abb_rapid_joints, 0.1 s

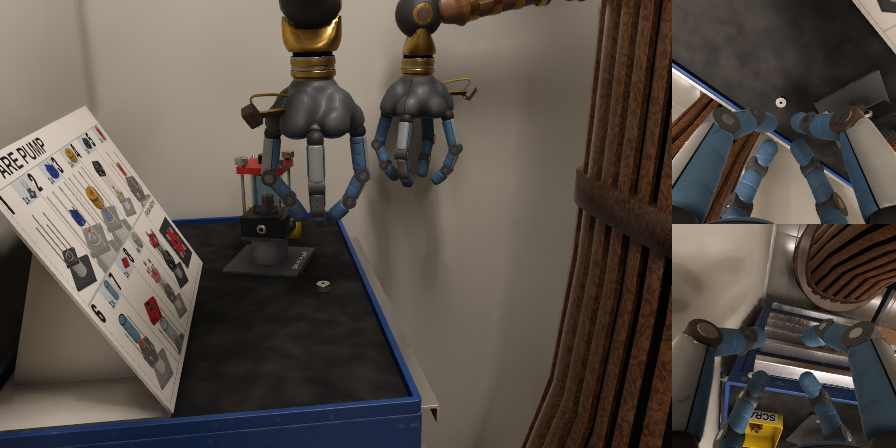R joints -9 -44 15 121 10 -78 -61, 201 -330 103, 0 0 -100, 54 84 0, 62, tips 0 -40 179, 41 0 179, -1 41 178, -40 0 179. L joints 15 60 -126 97 51 -64 -84, 411 -53 126, 0 0 -100, 100 -10 0, 30, tips 0 25 179, 24 0 179, 0 -25 179, -24 0 178. Torso joints 845. Base. Camera 490 804 382, -11 -94 -31, -99 13 -2
T_ROB_R: MoveAbsJ [-9.4,-44.0,14.7,120.7,10.4,-77.7,-60.9], vmax, fine, tool0;
T_ROB_R: g_MoveTo 61.8;
T_ROB_R: Set_thumb [0.0,-40.5,178.8];
T_ROB_R: Set_index [40.7,-0.2,179.4];
T_ROB_R: Set_middle [-0.5,40.9,178.4];
T_ROB_R: Set_ring [-40.2,0.0,179.2];
T_ROB_L: MoveAbsJ [15.0,59.8,-126.2,97.0,51.3,-63.6,-84.0], vmax, fine, tool0;
T_ROB_L: g_MoveTo 29.6;
T_ROB_L: Set_thumb [0.0,24.6,178.7];
T_ROB_L: Set_index [24.0,-0.5,178.7];
T_ROB_L: Set_middle [-0.3,-24.6,178.9];
T_ROB_L: Set_ring [-24.1,0.5,178.3];
Set_torso [845.4];
Set_base [0.0,0.0,0.0];

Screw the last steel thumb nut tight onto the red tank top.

T_ROB_R: Set_thumb [0.0,-40.6,178.8];
T_ROB_R: Set_index [40.8,-0.2,179.4];
T_ROB_R: Set_middle [-0.5,41.0,178.4];
T_ROB_R: Set_ring [-40.3,0.0,179.1];
T_ROB_L: MoveAbsJ [16.5,53.2,-125.4,90.6,46.9,-62.8,-73.6], vmax, fine, tool0;
T_ROB_L: g_MoveTo 29.5;
T_ROB_L: Set_thumb [0.0,24.4,178.7];
T_ROB_L: Set_index [24.2,-0.5,178.5];
T_ROB_L: Set_middle [-0.3,-24.7,178.9];
T_ROB_L: Set_ring [-24.7,0.4,178.2];
Set_base [0.0,0.1,0.0];
